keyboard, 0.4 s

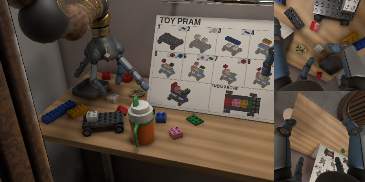R 365 495 880, 0 100 0, -78 0 62, 195, tips 0 -110 179, 109 0 179, 0 109 179, -109 0 179. L -158 652 1243, 3 100 -4, -56 -2 -83, 62, tips 0 41 179, 146 0 158, 0 -41 179, -146 0 157. Base. Camera 716, -5 48 88, 99 10 0

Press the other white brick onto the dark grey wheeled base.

L> d4 f10 e1 l1 x1
